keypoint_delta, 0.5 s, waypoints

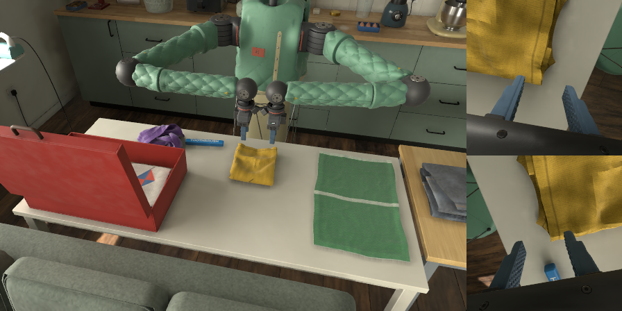R 54 848 1179, 0 100 1, -21 1 -98, 51. L 170 847 1154, 1 100 1, 21 -1 98, 51. Base. Camera 1739, 0 64 77, 100 -1 0

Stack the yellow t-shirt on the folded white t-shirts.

R484495413496502487499499502 L483496413496501490499499503 B500500500
